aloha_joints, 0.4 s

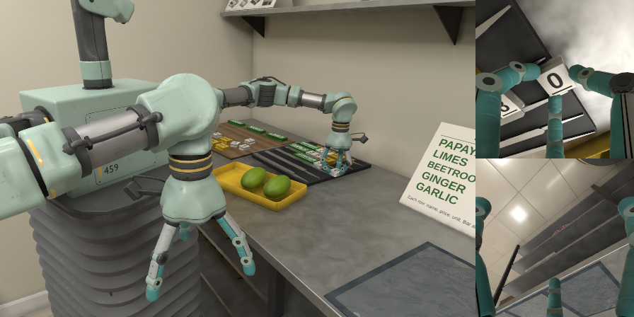R joints 100 31 -82 110 -120 122 129, 441 -110 188, 0 0 -100, 0 100 0, 142, tips 0 -82 147, 71 41 147, -71 41 147. L joints -29 89 21 68 -118 99 -73, 316 717 37, 0 0 -100, 94 -35 0, 38, tips 0 26 145, 24 -13 146, -23 -13 146. Torso joints 344. Base. Camera 764 -406 523, -59 72 -36, 78 63 0
[-0.506, 1.561, 0.366, 1.187, -2.054, 1.722, -1.271, 0.26, 0.000, 0.026, 0.145, 0.024, -0.013, 0.146, -0.023, -0.013, 0.146, 1.737, 0.538, -1.436, 1.922, -2.097, 2.136, 2.245, 1.00, 0.000, -0.082, 0.147, 0.071, 0.041, 0.147, -0.071, 0.041, 0.147, 0.344, 0.000, 0.000, 0.000]

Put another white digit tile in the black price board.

[-0.487, 1.467, 0.498, 1.203, -2.256, 1.869, -1.364, 0.16, 0.000, 0.022, 0.144, 0.012, -0.009, 0.142, -0.012, -0.009, 0.142, 1.737, 0.538, -1.437, 1.921, -2.098, 2.136, 2.244, 1.00, 0.000, -0.082, 0.147, 0.071, 0.041, 0.147, -0.071, 0.041, 0.147, 0.344, 0.000, 0.000, -0.001]
